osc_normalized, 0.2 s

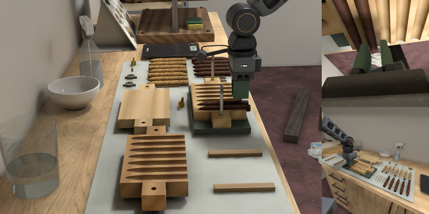R 442 -84 91, 0 0 -100, -32 -95 0, 21. Base. Camera 987 962 557, -28 -88 -40, -95 32 -3

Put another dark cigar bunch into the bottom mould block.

[-0.098, -0.259, -0.003, 0.005, 0.010, -0.011, 0.41, 0.000, 0.000, 0.000]
